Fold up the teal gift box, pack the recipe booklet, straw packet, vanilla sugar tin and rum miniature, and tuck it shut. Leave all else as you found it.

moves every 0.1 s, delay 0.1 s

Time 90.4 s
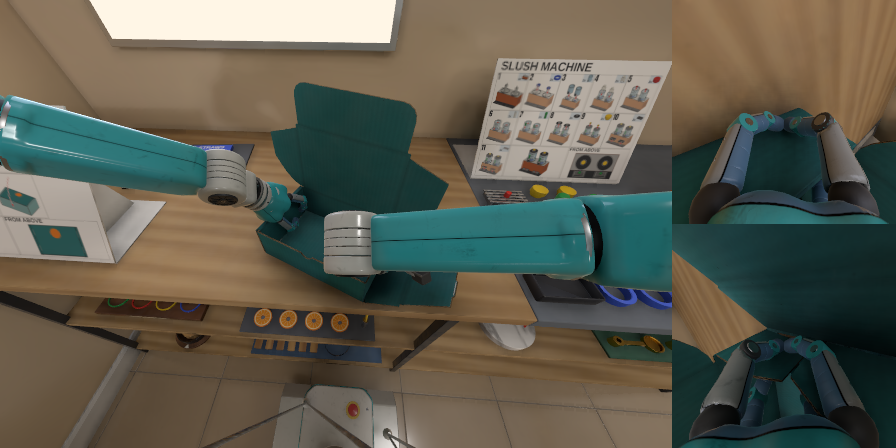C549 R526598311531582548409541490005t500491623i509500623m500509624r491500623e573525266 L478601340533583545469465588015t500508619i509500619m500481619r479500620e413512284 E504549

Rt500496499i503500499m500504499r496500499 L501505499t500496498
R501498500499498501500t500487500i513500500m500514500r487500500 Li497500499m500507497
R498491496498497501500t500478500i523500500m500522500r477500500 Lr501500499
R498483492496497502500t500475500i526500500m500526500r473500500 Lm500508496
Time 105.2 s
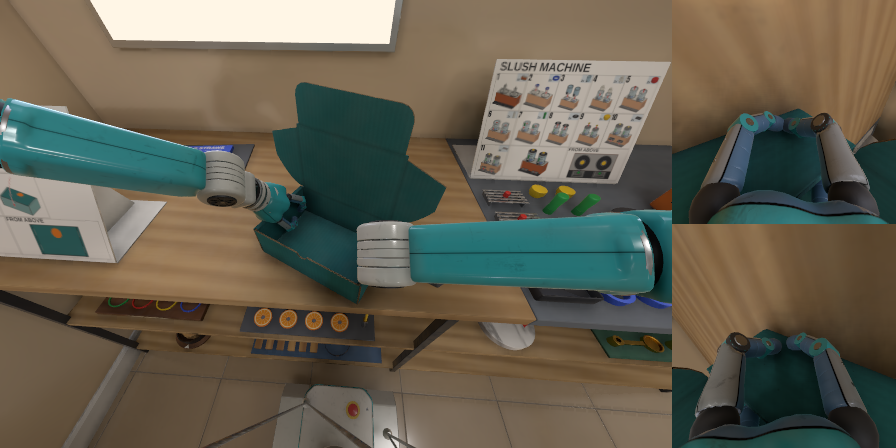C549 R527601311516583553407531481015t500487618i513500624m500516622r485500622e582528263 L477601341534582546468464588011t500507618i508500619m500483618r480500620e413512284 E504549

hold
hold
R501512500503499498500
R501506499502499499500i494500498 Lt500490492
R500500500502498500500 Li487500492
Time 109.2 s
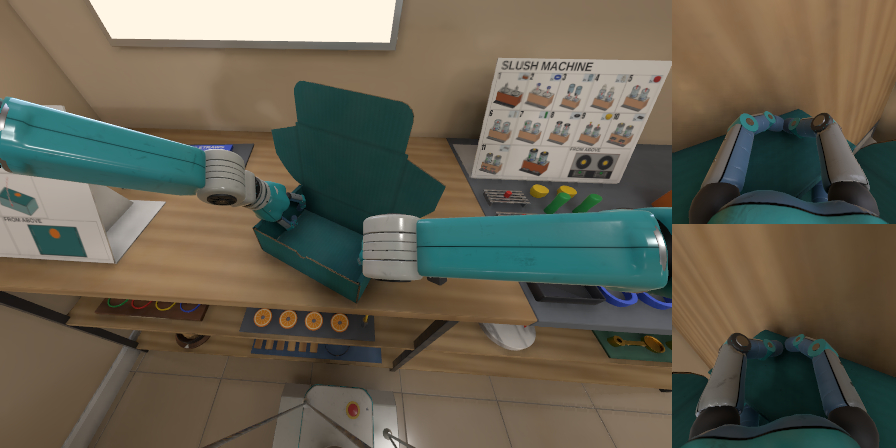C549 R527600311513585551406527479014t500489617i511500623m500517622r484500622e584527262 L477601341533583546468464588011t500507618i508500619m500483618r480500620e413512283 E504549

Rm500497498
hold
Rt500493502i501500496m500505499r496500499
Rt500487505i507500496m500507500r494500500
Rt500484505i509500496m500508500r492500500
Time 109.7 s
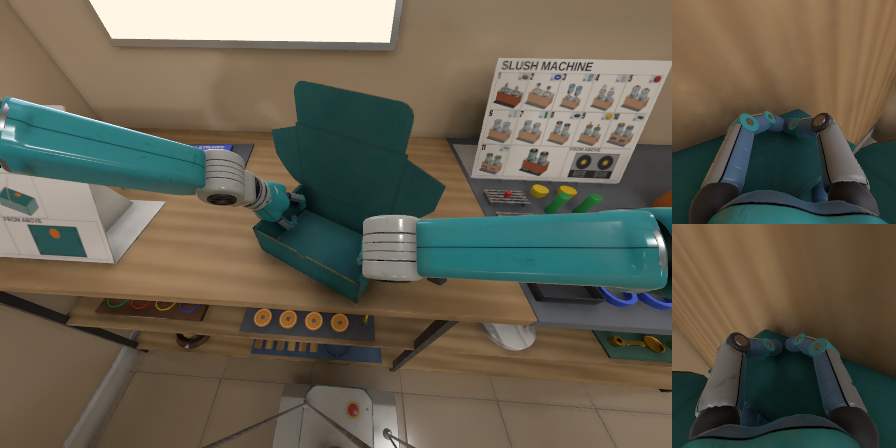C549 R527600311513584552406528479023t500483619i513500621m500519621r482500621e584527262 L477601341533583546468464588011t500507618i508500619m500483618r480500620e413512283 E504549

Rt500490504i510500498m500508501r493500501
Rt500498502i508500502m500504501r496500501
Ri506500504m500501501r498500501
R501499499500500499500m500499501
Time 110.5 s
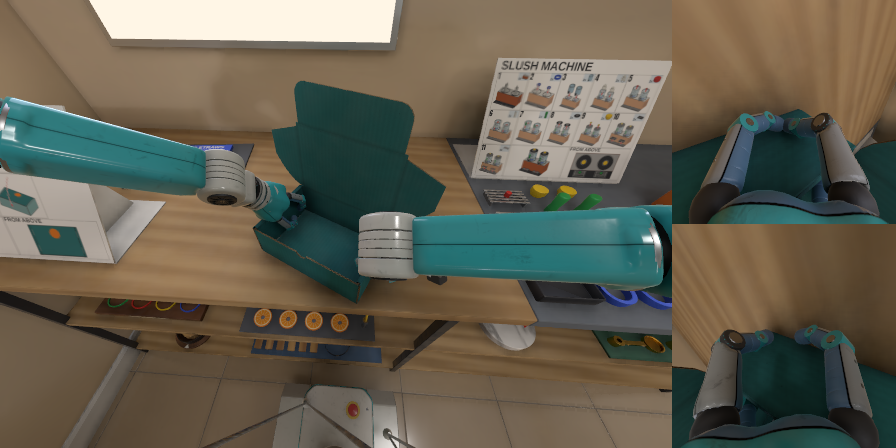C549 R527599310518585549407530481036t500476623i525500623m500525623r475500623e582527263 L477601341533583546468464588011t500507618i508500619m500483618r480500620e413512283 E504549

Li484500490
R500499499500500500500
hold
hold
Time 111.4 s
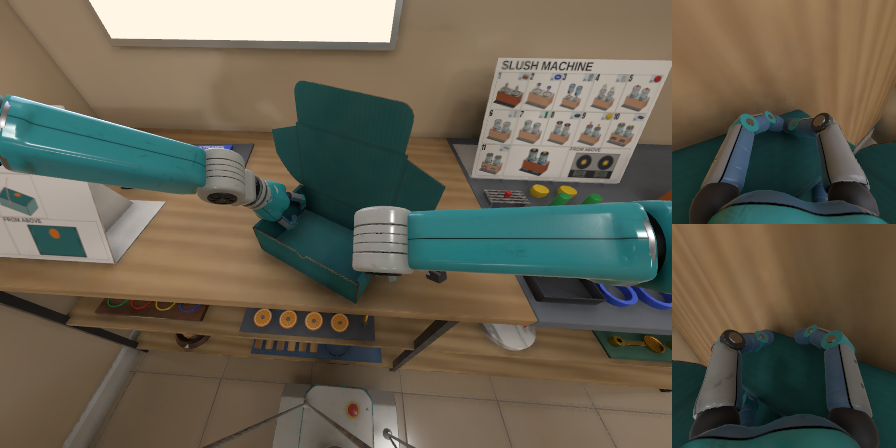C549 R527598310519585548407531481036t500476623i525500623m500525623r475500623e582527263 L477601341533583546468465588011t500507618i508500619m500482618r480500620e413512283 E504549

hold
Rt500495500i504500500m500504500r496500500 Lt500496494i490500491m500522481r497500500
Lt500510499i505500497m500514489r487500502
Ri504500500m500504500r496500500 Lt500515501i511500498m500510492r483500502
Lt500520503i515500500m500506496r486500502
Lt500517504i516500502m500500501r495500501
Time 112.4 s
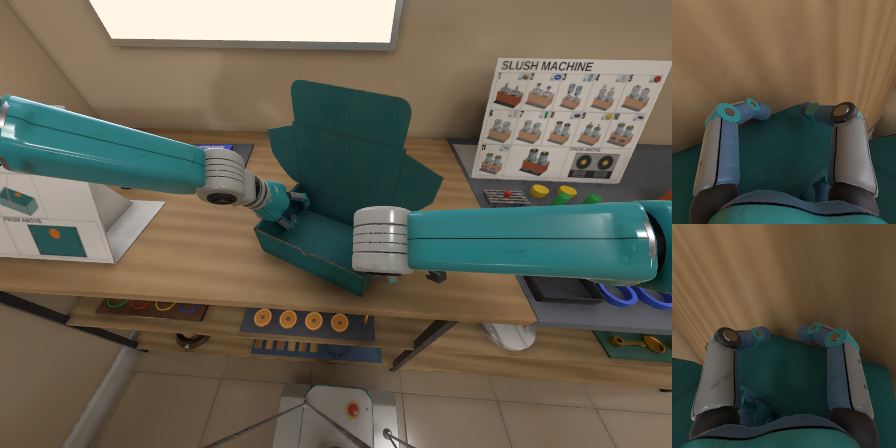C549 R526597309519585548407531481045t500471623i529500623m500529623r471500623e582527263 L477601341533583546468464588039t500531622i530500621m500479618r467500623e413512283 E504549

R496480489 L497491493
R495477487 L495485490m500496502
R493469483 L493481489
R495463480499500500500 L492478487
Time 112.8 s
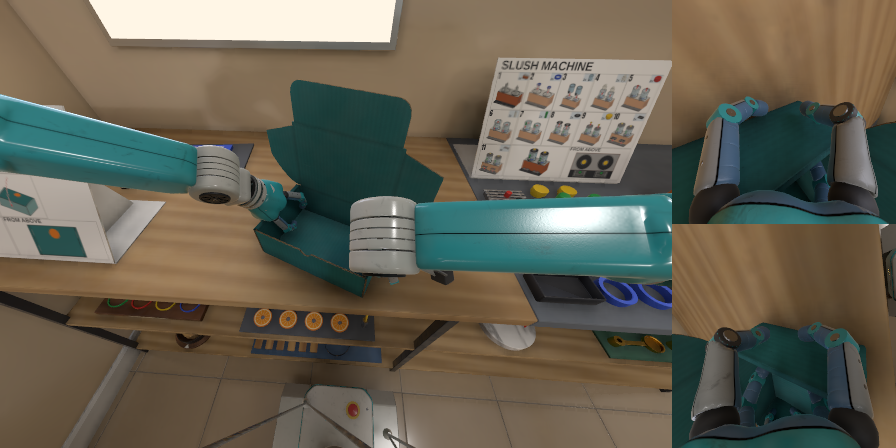C549 R525588304519585549407531481045t500471623i529500623m500529623r471500623e584525264 L475597338533583546468464588051t500532623i532500623m500468623r468500623e407510282 E504549

R507461483496500501500 L488469483
R520461489493499502500 L487463478499499500500
R531463493490498503500 L491463478497495500500
R537464496488498504500 L498465479494490500500
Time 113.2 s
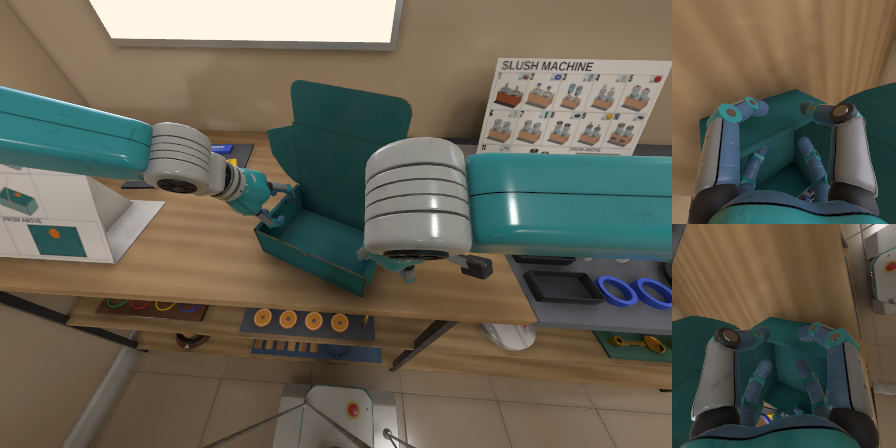C549 R529572297516589542406527477045t500471623i529500623m500529623r471500623e596521265 L470583330532583546466465587050t500532623i531500623m500468623r468500623e395502281 E504549

R540465497488498504500 L502467480492486500500
R540464497488498504500 L504469480491484500500
R540464497488499504500 L504470480490484501500
R540464497488499504500 L504469481490484501500
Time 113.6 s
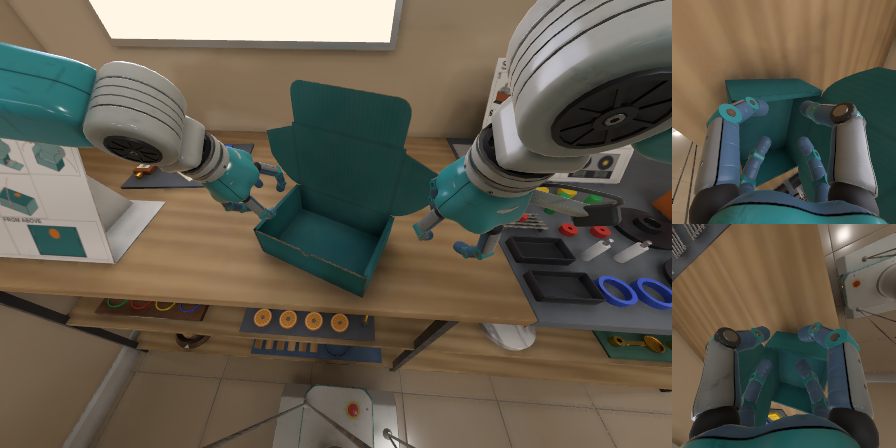C549 R547556296509596526406517470045t500471623i529500623m500529623r471500623e614511263 L471570321523588541448475582050t500532623i531500623m500469623r468500623e393498282 E504549

R540465497487498504500 L504469481490484500500
R539465497487497504500e536460492 L504470480490484500500
R539464497488498504500e534456490 L504469480490484501500
R535468497489499503500e526467488 L505469480490484501500
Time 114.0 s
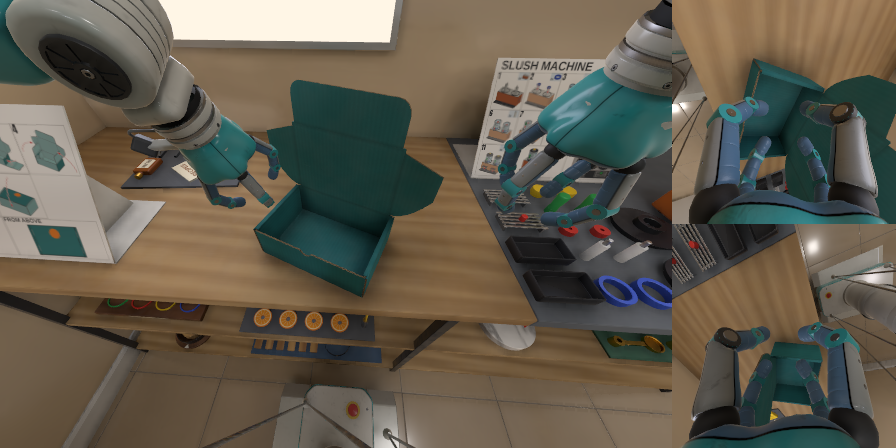C549 R564542294503600508406505465045t500471623i529500623m500529623r471500623e630494259 L472557313513594532429486569050t500532623i531500623m500469623r468500623e395494285 E504549

R520482497e513485492 L505469480490484500500
Re504495498 L504470481490484500500
L503470481490484501500
R499499500500500500500 L504469481490484501500
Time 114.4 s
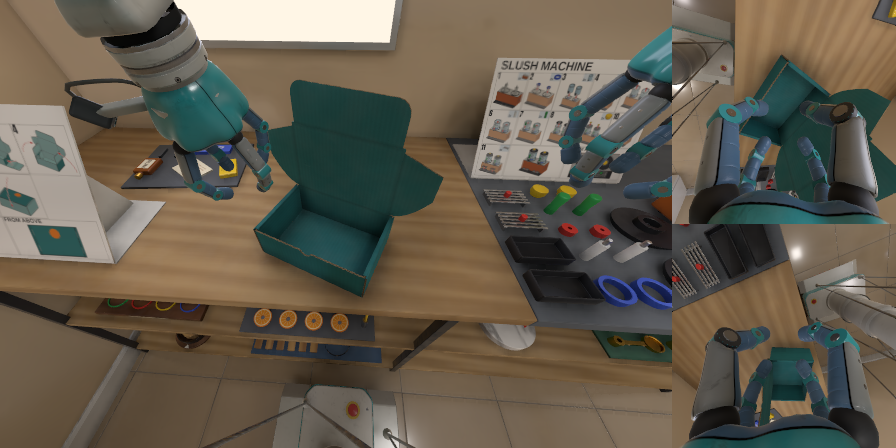C549 R571535293501600500407500464045t500471623i529500623m500529623r471500623e633490257 L474544304506598520414495551050t500532623i531500623m500469623r468500623e399490289 E504549

L504469481490484501500
L504469481490484501500
L504470480490484500500e508485508
L503473483491486500500e505478508
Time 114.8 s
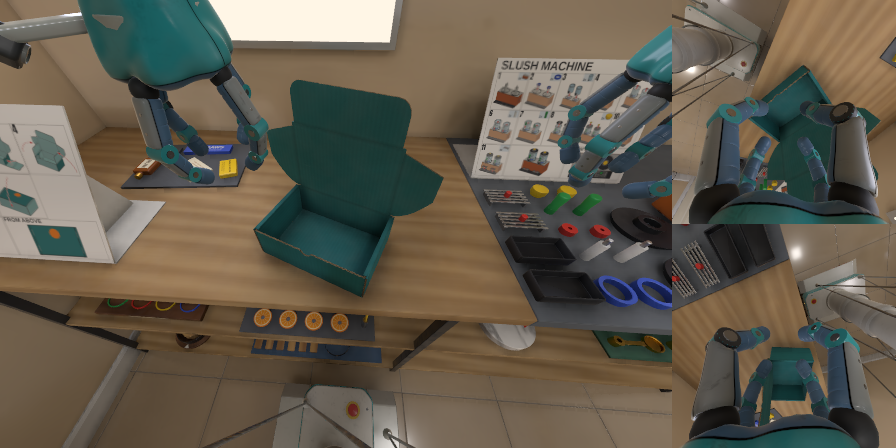C549 R571535294500600500407500464045t500471623i529500623m500529623r471500623e633490257 L475530296501600506404500529050t500532623i531500623m500469623r468500623e404485292 E504549

L501484490495492500500e502485504
Le501495501
hold
L500500500500500500500
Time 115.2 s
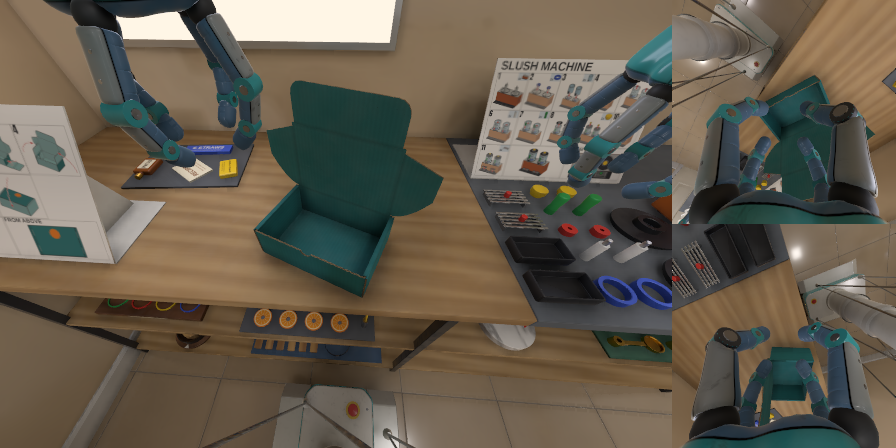C549 R571535294500600500407500464045t500471623i529500623m500529623r471500623e633490257 L476525292501600500402501519050t500532623i531500623m500469623r468500623e404481294 E504549

hold
hold
R501498498 L501499499
hold
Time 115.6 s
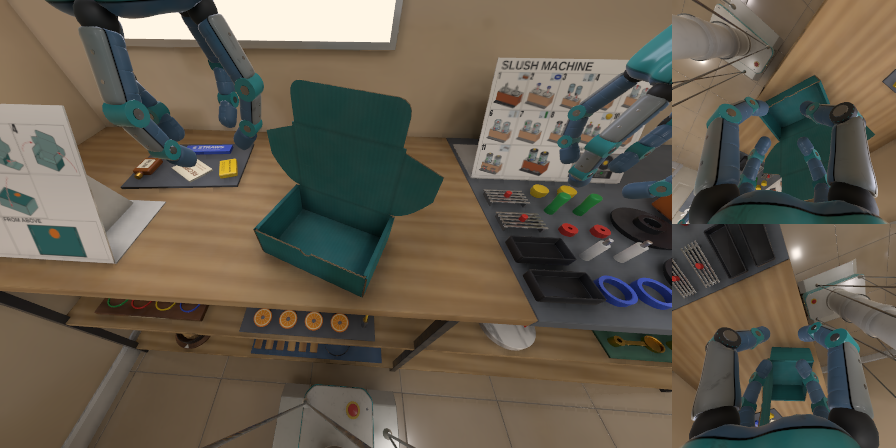C549 R571535293500600500407500464045t500471623i529500623m500529623r471500623e633490257 L476525292501600500402501519050t500532623i531500623m500469623r468500623e404481294 E504549

hold
R483513501505500498500 L500498499
R467526502509500496500
R460530503511500496500
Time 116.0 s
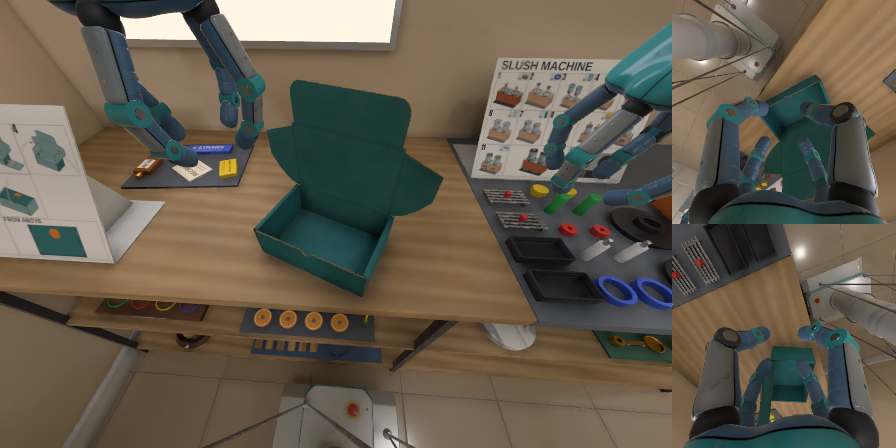C549 R565541294503600506407505465045t500471623i529500623m500529623r471500623e628495260 L476525292501600500402501519050t500532623i531500623m500469623r468500623e404481294 E504549

R460530504512501496500
R461531503512501496500
R461530502512500496500
R461530503512500496500
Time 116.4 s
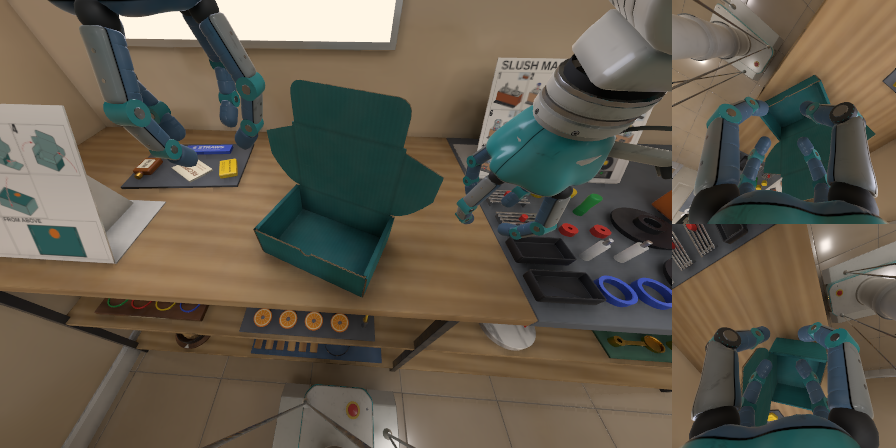C549 R547555296509597524407517467045t500471623i529500623m500529623r471500623e613507267 L476525292501600500402501519050t500532623i531500623m500469623r468500623e404481294 E504549

R461530503512501496500
R462531503512501496500 L500499499
R463531503511500496500
R467530505510500497500
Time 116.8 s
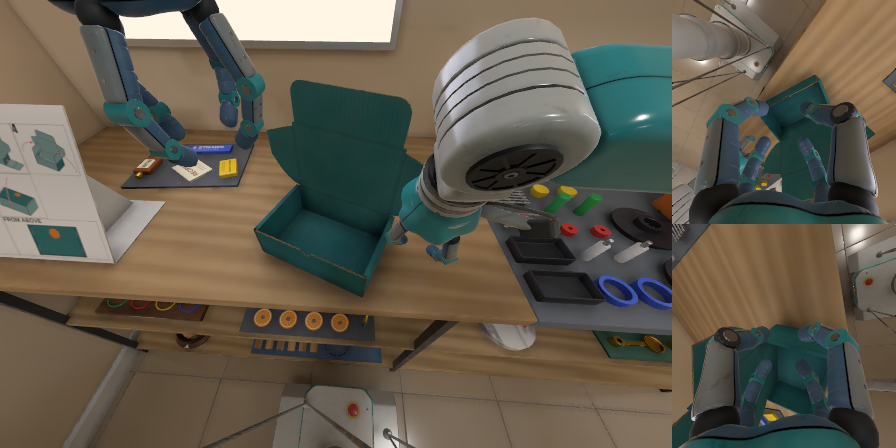C549 R531569299516590540408528472045t500471623i529500623m500529623r471500623e595516270 L476525292501600500402501519050t500532623i531500623m500469623r468500623e404481294 E504549

R474530507509500498500
R489530511505500499500
R502531514
R507530516
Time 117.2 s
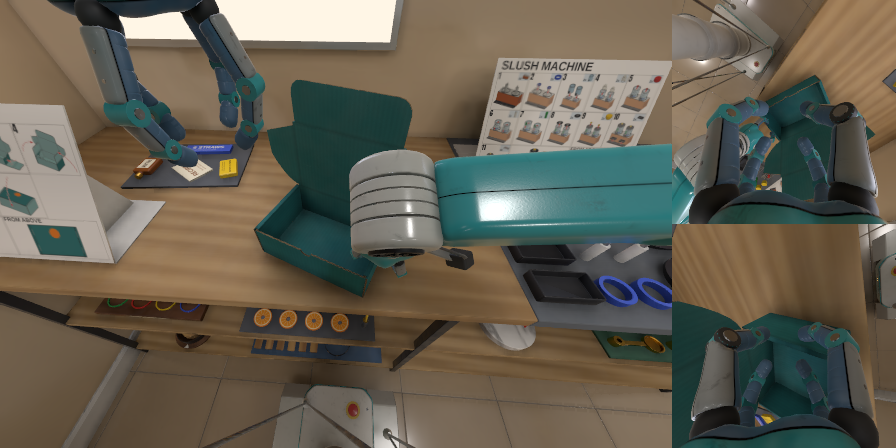C549 R525583304518587547409532475045t500471623i529500623m500529623r471500623e586521268 L476525292501600500402501519050t500532623i531500623m500469623r468500623e404481294 E504549

R507528515
R505523513
R504518510
R504516509
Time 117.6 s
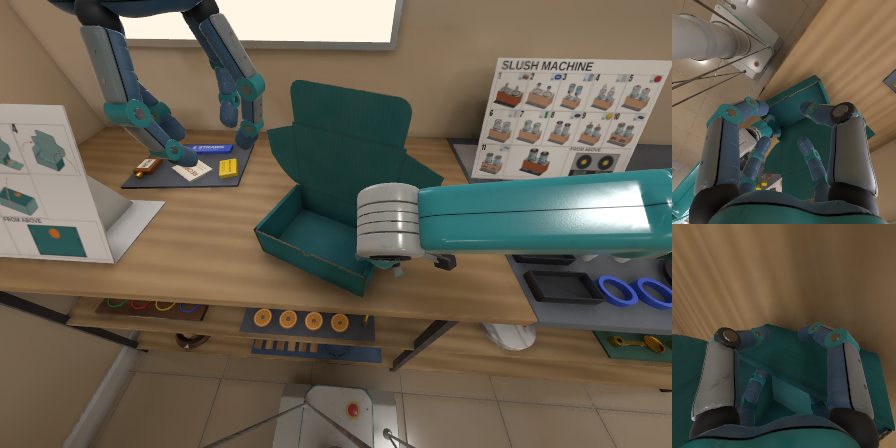C549 R527594310518587547409532475045t500471623i529500623m500529623r471500623e584523267 L476525292501600500402501519050t500532623i531500623m500469623r468500623e404481294 E504549

R504515508
R502509504
hold
hold
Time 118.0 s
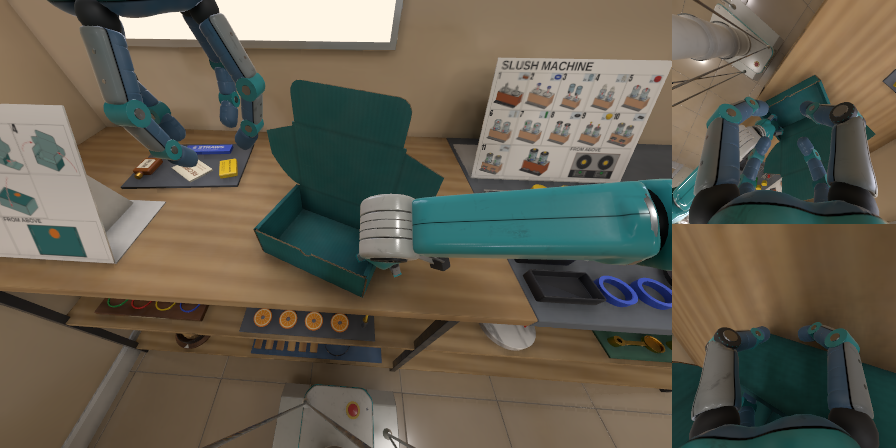C549 R528598312518587547409532475045t500471623i529500623m500529623r471500623e582524266 L476525292501600500402501519050t500532623i531500623m500469623r468500623e404481294 E504549

R500498500
Rt500504500i496500500m500496500r504500500
Ri495500500m500495500
Rt500504500m500495500r505500500
Rt500504500i495500500m500495500r505500500
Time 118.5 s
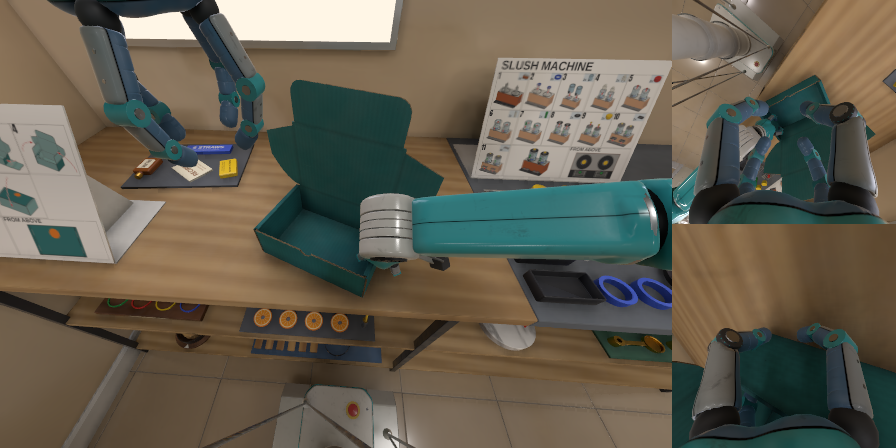C549 R528598312518587547409532475038t500474623i526500623m500526623r474500623e582524266 L476525292501600500402501519050t500532623i531500623m500469623r468500623e404481294 E504549

Rt500504500i495500500m500495500r505500500
Rt500504500i495500500m500495500r505500500
Rt500504500i495500500m500494500r505500500
Rt500504500i495500500m500494500r505500500
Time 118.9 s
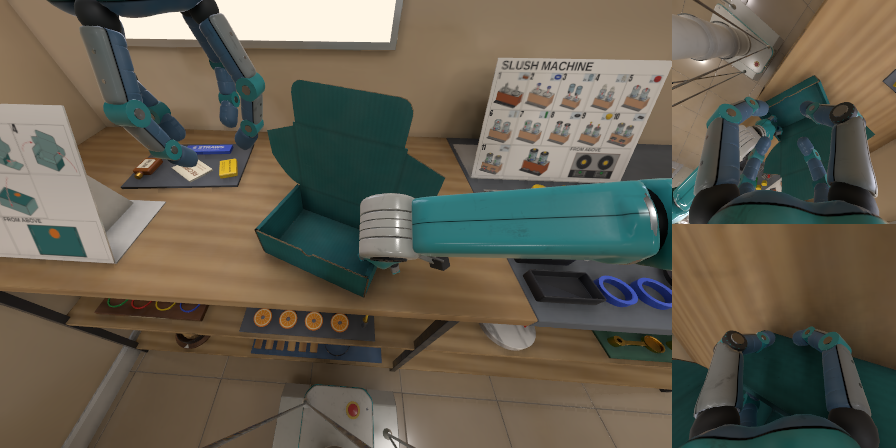C549 R528598312518587547409532475029t500479623i521500623m500521624r479500623e582524266 L476525292501600500402501519050t500532623i531500623m500469623r468500623e404481294 E504549

Rt500504500i495500500m500494499r505500500
Rt500504500i495500500m500494499r505500500
Rt500504500i495500500m500494499r505500500
Rt500504500i495500500m500495500r505500500
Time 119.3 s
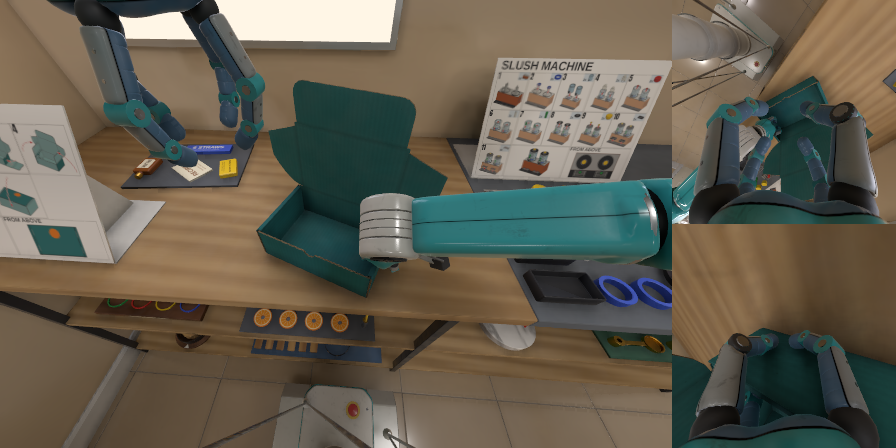C549 R528598312518587547409532475019t500484623i516500623m500516623r484500623e582524266 L476525292501600500402501519050t500532623i531500623m500469623r468500623e404481294 E504549

Rt500505500i500500499m500500499r501500500
Rt500509495i485500492m500486492r514500492
Rt500517488i473500481m500473481r527500481
R500499499t500523482i466500472m500465472r535500471
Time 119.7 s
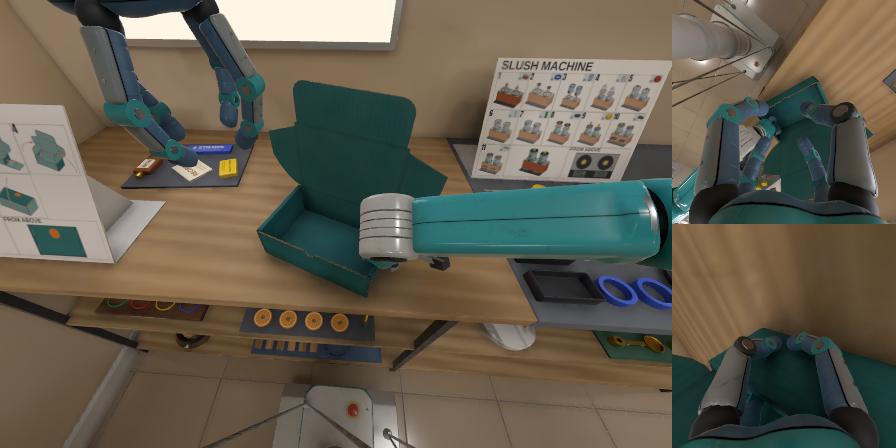C549 R528598312518587547409532475011t500488622i512500622m500513622r487500622e582524266 L476525292501600500402501519050t500532623i531500623m500469623r468500623e404481294 E504549

Rt500521485i467500474m500467474r533500474
hold
Rr532500474
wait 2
R500502500
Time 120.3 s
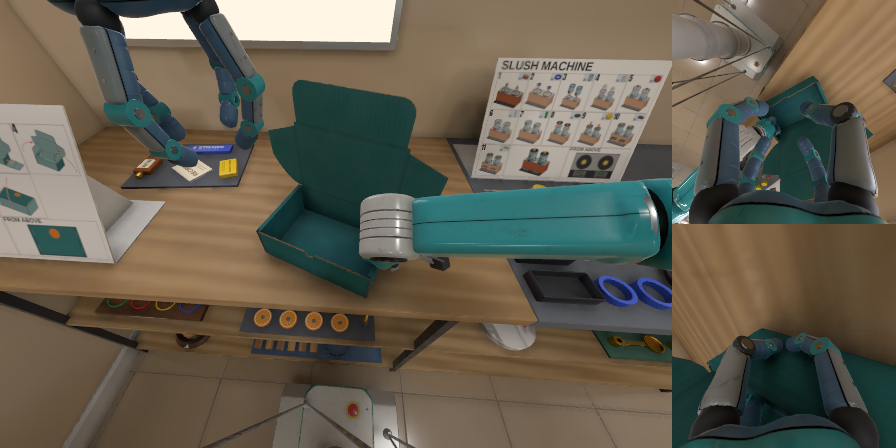C549 R528598312518587546409532475010t500489621i512500622m500512622r488500622e582524266 L476525292501600500402501519050t500532623i531500623m500469623r468500623e404481294 E504549

R500507500
R500510499
R500513499
R500514499
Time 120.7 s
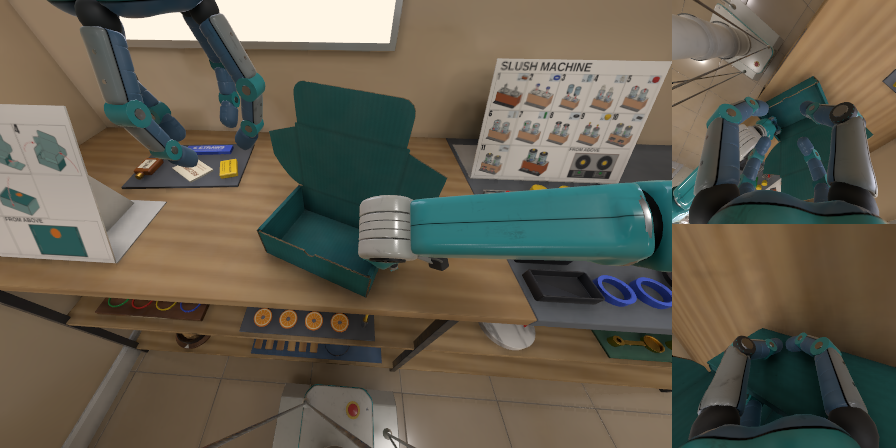C549 R528599313518586547409533475010t500489621i512500622m500512622r488500622e582524267 L476525292501600500402501519050t500532623i531500623m500469623r468500623e404482294 E504549

hold
hold
R500506499500500500500t500511493i481500489m500482489r518500489
R500499500t500501500i499500500m500499500r501500500
R500498500t500499500i501500500m500501500r499500500
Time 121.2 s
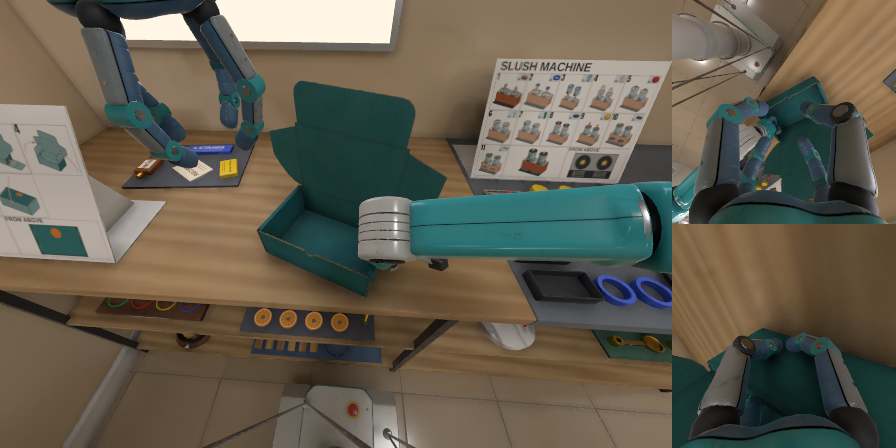C549 R528599313518586548409533475011t500488621i512500622m500512622r488500622e582524266 L476525292501600500402501519050t500532623i531500623m500469623r468500623e404481294 E504549

Rt500498500i503500500m500503500r498500500
Rt500497499i504500499m500503499r497500499
Rt500491500i509500500m500509500r491500500
Rt500484501i516500501m500516501r484500500
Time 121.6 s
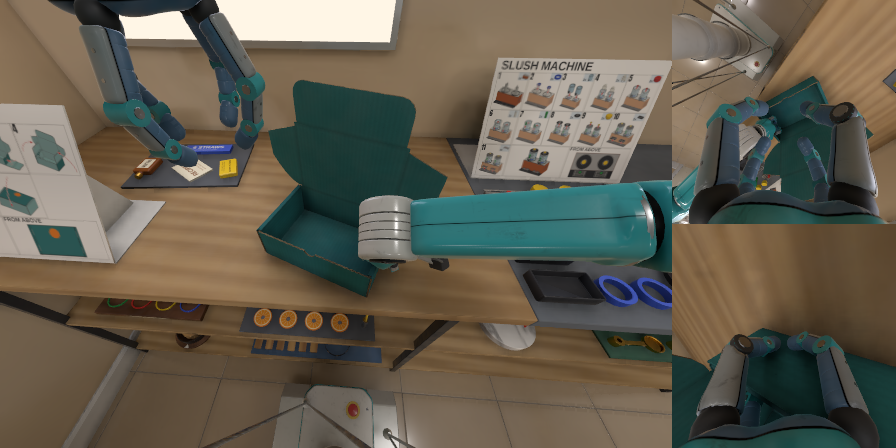C549 R528599313518586547409533475018t500484621i516500622m500516622r484500622e582524266 L476525292501600500402501519050t500532623i531500623m500469623r468500623e404481294 E504549

Rt500487501i513500501m500514501
R500498499t500493501i508500501m500508501r492500501
hold
hold
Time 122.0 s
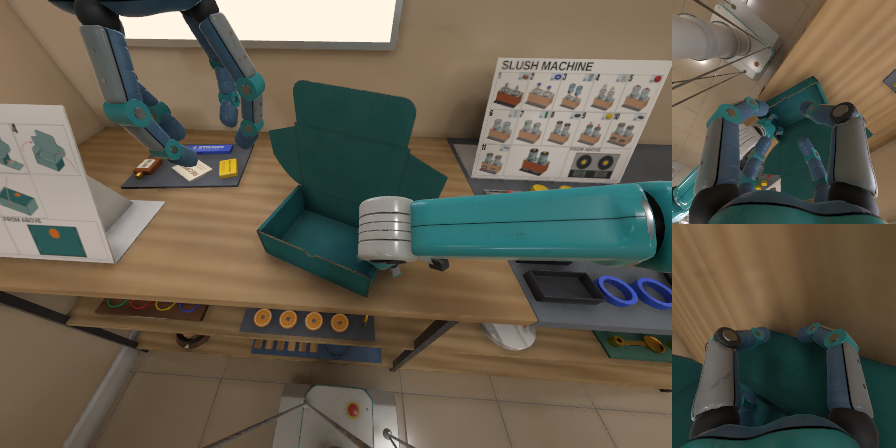C549 R528598313518586547409533475045t500471623i529500623m500529623r471500623e582524266 L476525292501600500402501519050t500532623i531500623m500469623r468500623e404481294 E504549

R498489495
R496480489
R495475486
R495474485
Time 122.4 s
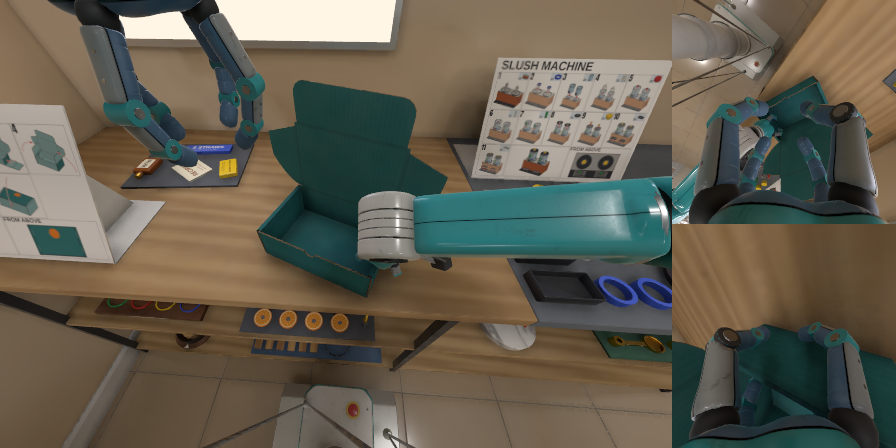C549 R527593310518586548409533475046t500471623i529500623m500530623r470500623e584523266 L476525292501600500402501519050t500532623i531500623m500469623r468500623e404481294 E504549

R494468483
R495463480
R507462484496500501500
R522463489492500503500
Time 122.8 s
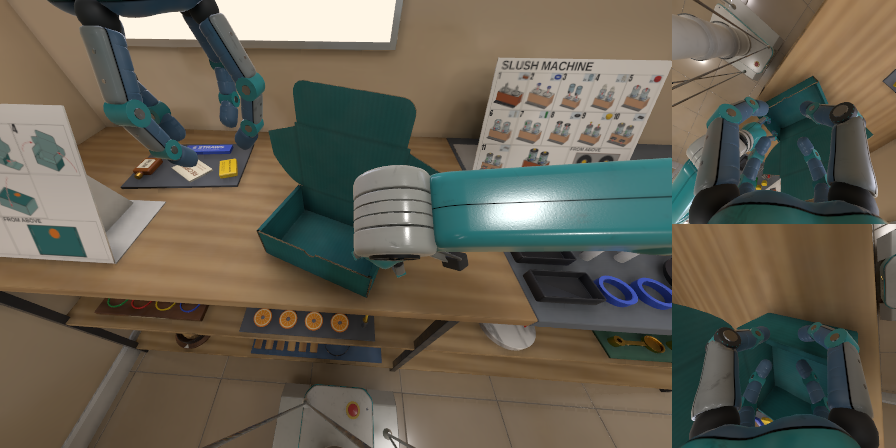C549 R525579302518587547409532474046t500471623i529500623m500530623r470500623e589520268 L476525292501600500402501519050t500532623i531500623m500469623r468500623e404481294 E504549

R533464493490500503500e539480503
R537465494489500504500e541477501
R537465495489500504500
R537465494488499504500
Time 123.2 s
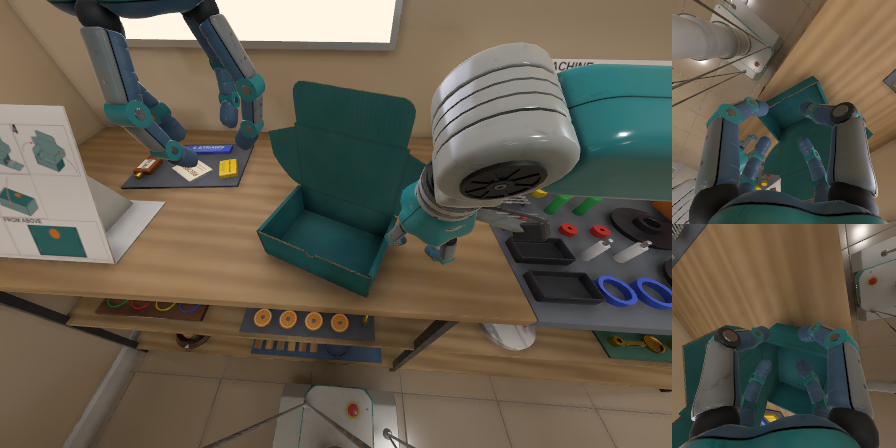C549 R540564299512594533407523470046t500471623i529500623m500530623r470500623e607511268 L476525292501600500402501519050t500532623i531500623m500469623r468500623e404481294 E504549

R537465494488499504500
R537465495489500504500
R536465495489500504500
R536465495488500504500
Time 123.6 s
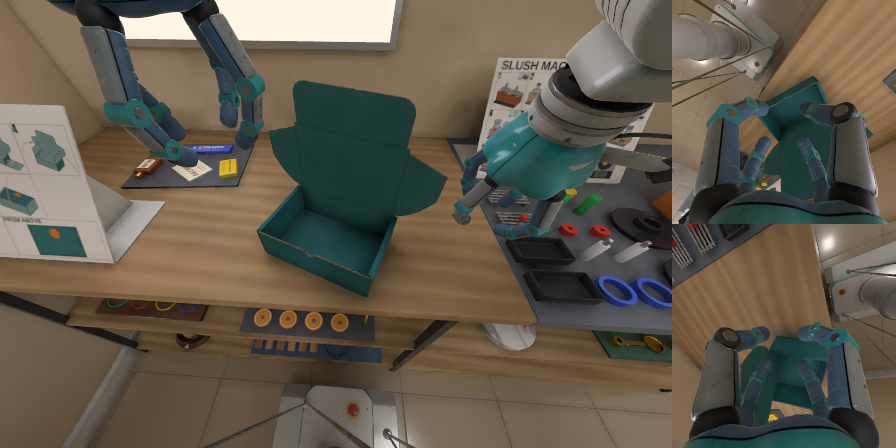C549 R556549296506598517407512466046t500471623i529500623m500530623r470500623e623499263 L476525292501600500402501519050t500532623i531500623m500469623r468500623e404481294 E504549

R537465494488499504500
R535468494490499504500
R521480496494500502500
hold
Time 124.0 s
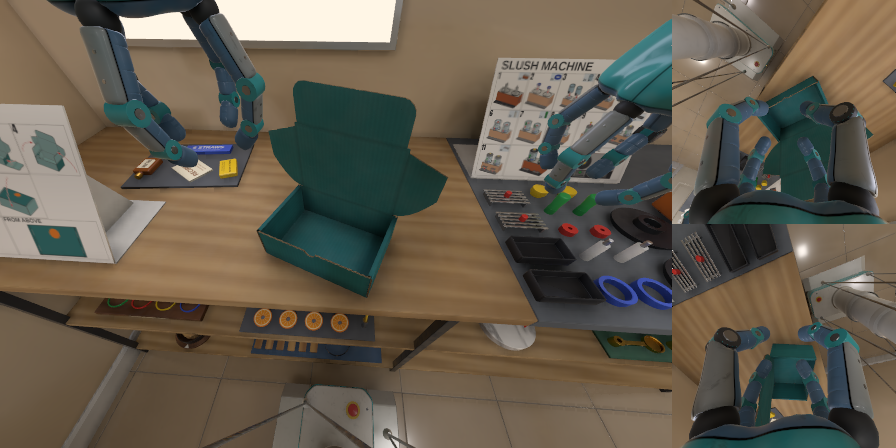C549 R571535294500600502407501464046t500471623i529500623m500530623r470500623e634489257 L476525292501600500402501519050t500532623i531500623m500469623r468500623e404481294 E504549

R500498500499500500500
hold
R500499499
hold
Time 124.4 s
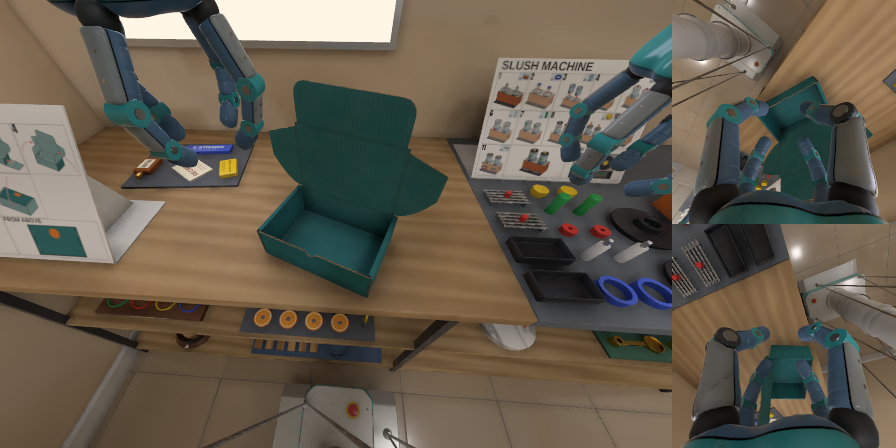C549 R571535294500600500407500464046t500471623i529500623m500530623r470500623e634488257 L476525292501600500402501519050t500532623i531500623m500469623r468500623e404481294 E504549

hold
hold
R499500499
hold
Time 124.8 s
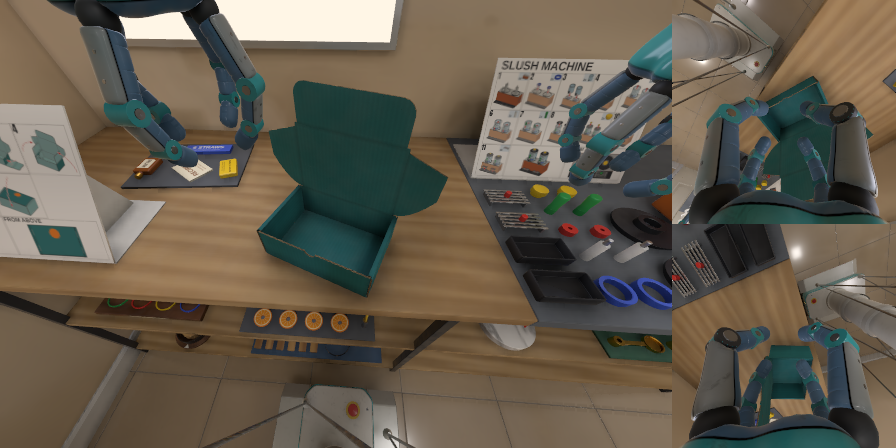C549 R571535294500600500407500464046t500471623i529500623m500530623r470500623e634489257 L476525292501600500402501519050t500532623i531500623m500469623r468500623e404481294 E504549

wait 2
Lt500502501i504500501m500498501r497500501
Lt500512504i514500502m500488503r484500503
Lt500526504i542500498m500474503r461500500
Lt500532501i553500490m500465500r451500492
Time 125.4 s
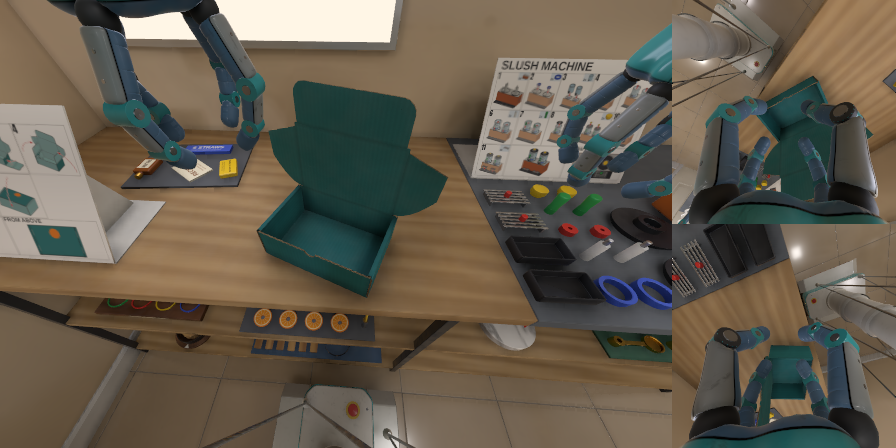C549 R571535294500600500407500464046t500471623i529500623m500530623r470500623e633489257 L476525292501600500402501519064t500539626i540500625m500462625r459500625e404481294 E504549

Lt500527497i544500487m500470497r458500487
Lt500517496i524500489r471500485
Li513500491r486500491
Li508500493r491500493
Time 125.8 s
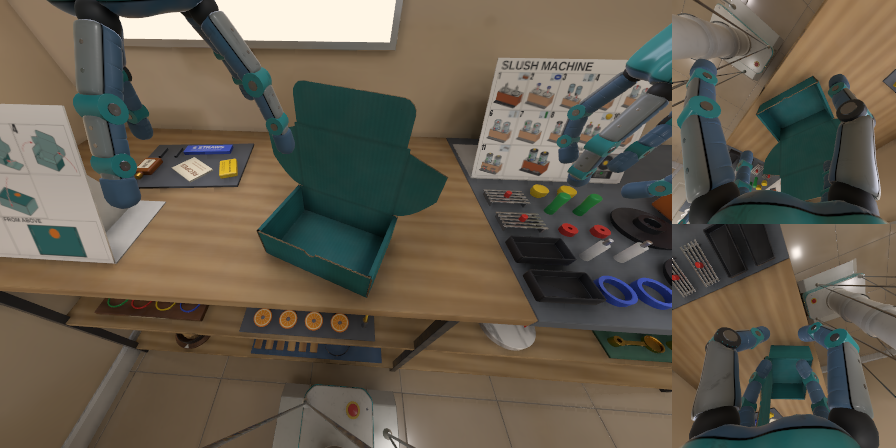C549 R571535294500600500407500464046t500471623i529500623m500530623r470500623e633489257 L476525292501600500402501519126t500571624i589500614m500429624r410500614e404481294 E504549

Li506500495r495500496
B500500499
B500500495
B499500488
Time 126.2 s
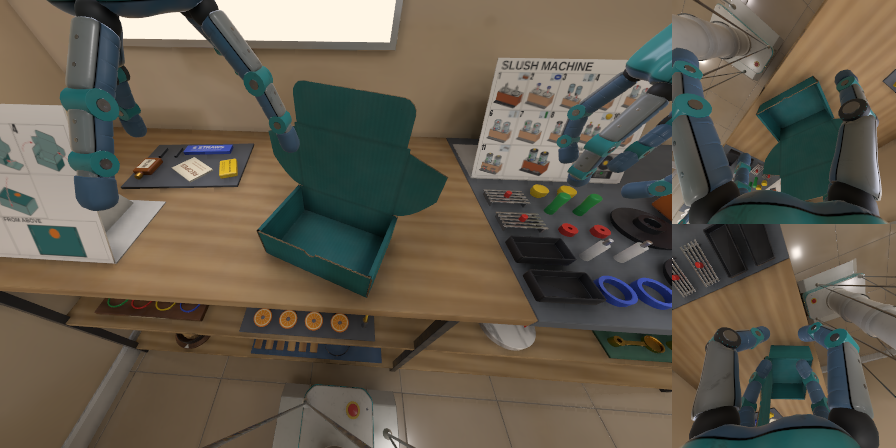C549 R571535294500600500407500464046t500471623i529500623m500530623r470500623e634489257 L476525292501600500402501519126t500573623i596500608m500428623r404500608e404481294 E504549

B498500481
B498499475
R501498498 B497498469
B497497464
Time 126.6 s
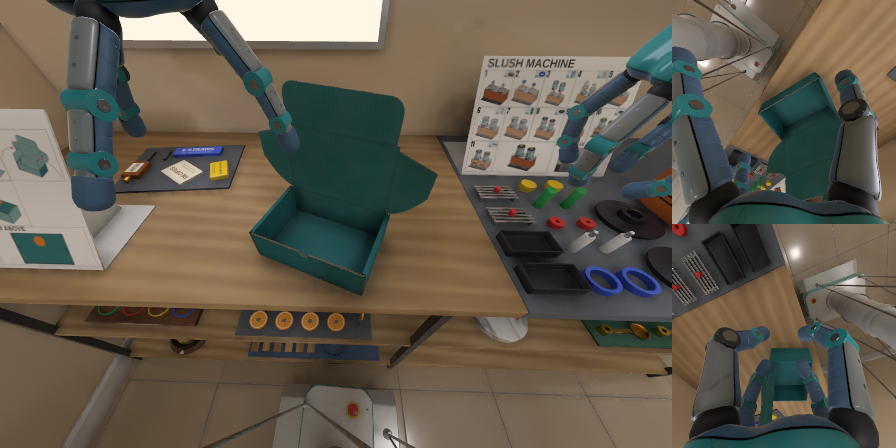C549 R571535294500600500407500464046t500471623i529500623m500530623r470500623e634489255 L476525292501600500402501519126t500573623i596500608m500428623r404500608e405481295 E504549

L501499500 B497496458
B496495452
B495494447
B495492441
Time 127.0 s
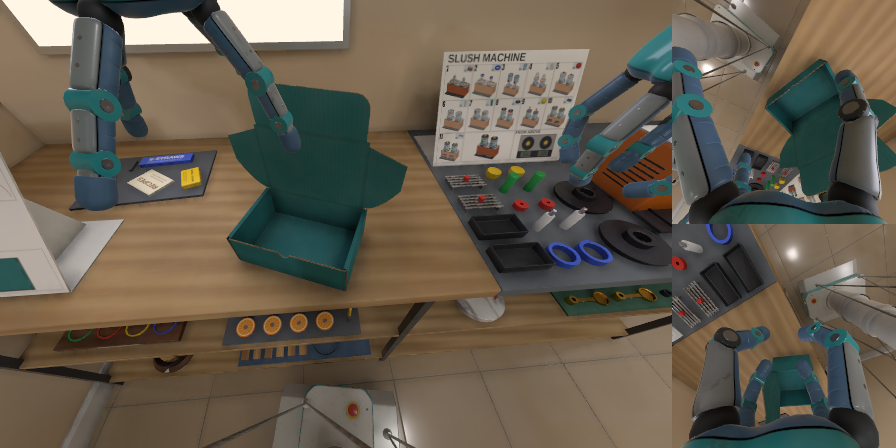C549 R571535294500600500407500464046t500471623i529500623m500530623r470500623e634489254 L476525292501600500402501519126t500573623i596500608m500428623r404500608e406481295 E504549

R500499499 B495491435
R501499499 L501499500 B495489430
B494487424
R500499499500501500500 B495485421
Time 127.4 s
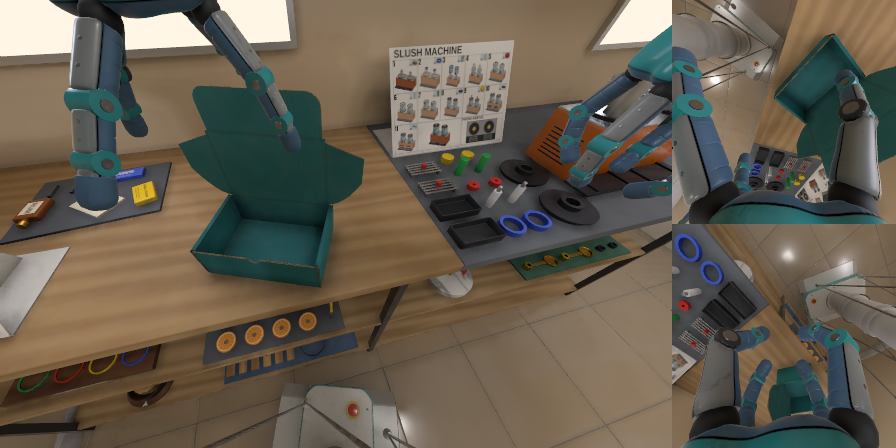C549 R571535293500600500407500464046t500471623i529500623m500530623r470500623e635489253 L477525292501600500402501519126t500573623i596500608m500428623r404500608e406481295 E504549

B495483413
R501499500 L501499500 B496481410
B497479407
B498477406
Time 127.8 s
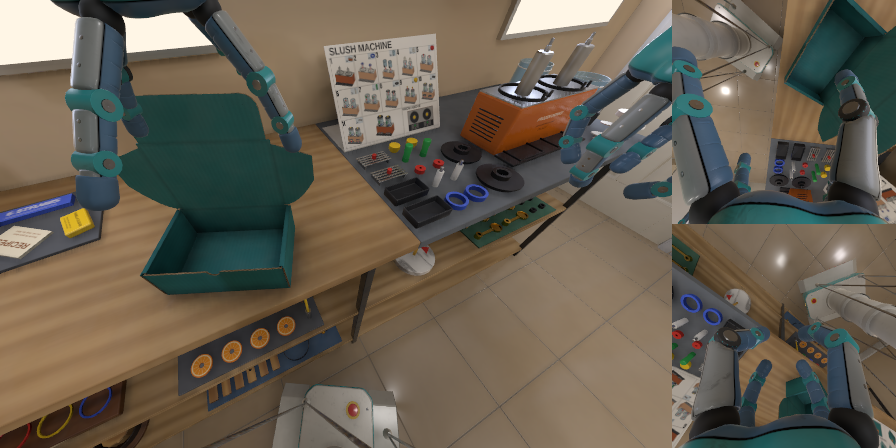C549 R572535293500600500406500465046t500471623i529500623m500530623r470500623e635489252 L477525292501600500402501519126t500573623i596500608m500428623r404500608e408482298 E504549

B497475412
B496472413
B496470410
R501499499 B495468407
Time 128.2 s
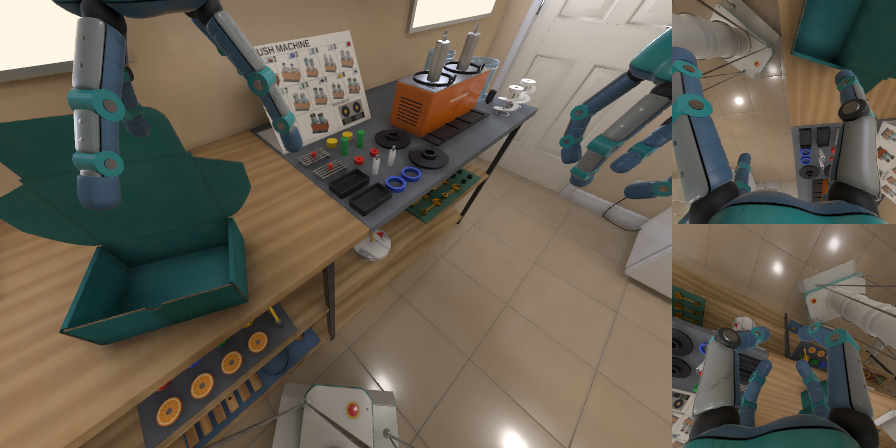C549 R572535294500600500406500465046t500471623i529500623m500530623r470500623e635489252 L477525292501600500402501519126t500573623i596500608m500428623r404500608e408482297 E504549

B495465410
B495462410
B495460413
L501499500 B495456425
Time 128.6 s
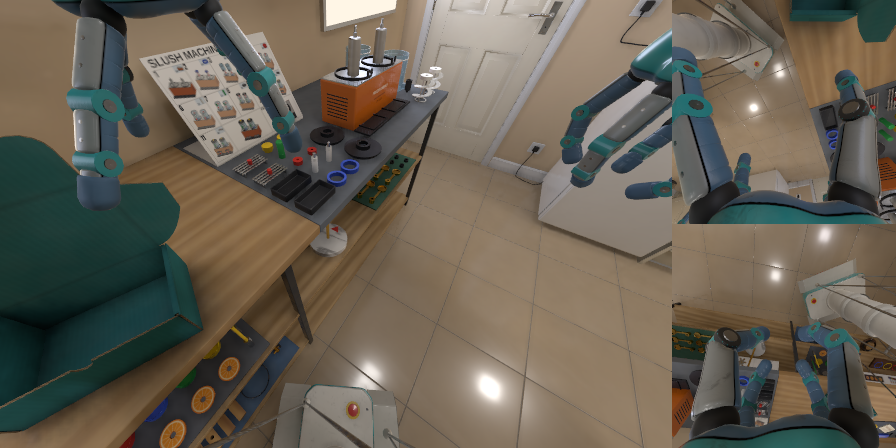C549 R572535293500600500406500465046t500471623i529500623m500530623r470500623e635489253 L477525292501600500402501519126t500573623i596500608m500428623r404500608e407482297 E504549

B495454427
B494452423
B494448433
B494445441
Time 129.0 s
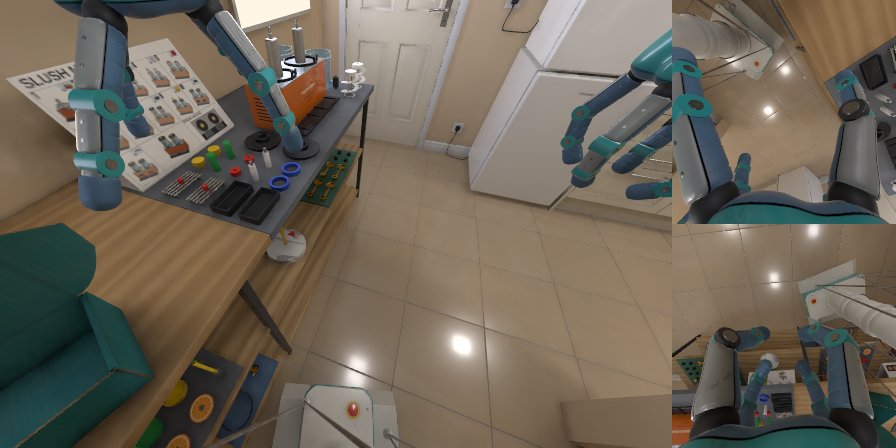C549 R572535293500600500406500465046t500471623i529500623m500530623r470500623e635489254 L477525292501600500402501519126t500573623i596500608m500428623r404500608e406482296 E504549

B493444437
R500499500 B493442439
B494440442
B494437450
